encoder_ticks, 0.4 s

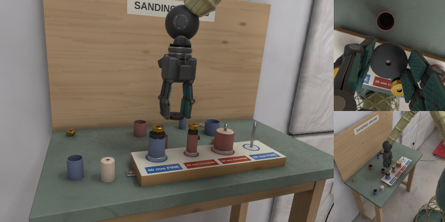R joints 144 22 15 118 -46 -38 62, 653 -227 1000, 0 1 -100, -40 -92 -1, 49. Torso joints 672. Camera 198 245 1180, 69 -67 -27, -68 -73 5
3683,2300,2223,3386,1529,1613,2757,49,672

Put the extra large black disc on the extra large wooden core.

3777,2380,2131,3455,1487,1597,2710,39,672
